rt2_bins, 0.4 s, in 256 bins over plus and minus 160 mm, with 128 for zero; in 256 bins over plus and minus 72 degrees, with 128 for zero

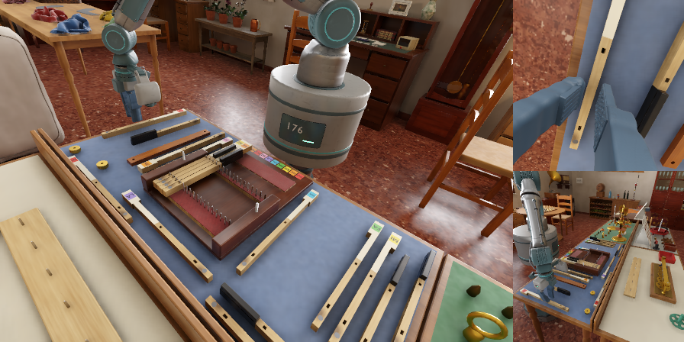R 313 -543 767, 0 0 -100, 34 94 0, 18. Base. Camera 920 119 1196, -76 -25 -60, -39 92 10

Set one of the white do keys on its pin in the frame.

0 128 128 121 128 127 127 204 128 128 128
